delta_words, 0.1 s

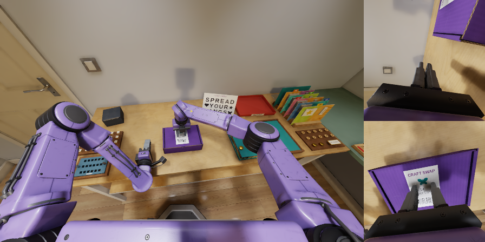R -3 619 417, 0 100 1, 99 0 12, 34. L -186 585 335, -11 21 97, 2 98 -21, 9. Base. Head 0 50. Camera 1500, 0 77 64, 100 0 0

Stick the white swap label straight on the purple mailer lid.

R right 3 up 11 near 23 tipaway 0 L down 1 away 1 tipaway 0 open 1 B500500500 E500500
